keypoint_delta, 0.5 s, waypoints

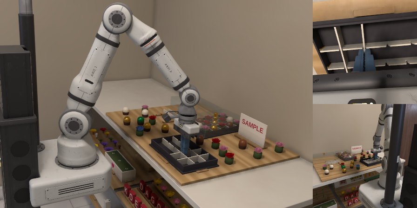R 143 579 1207, 0 100 0, -47 0 88, 2. Base. Camera 1404, 2 31 95, 100 -6 0

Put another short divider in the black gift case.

R500501500507500488494500512 B500500500
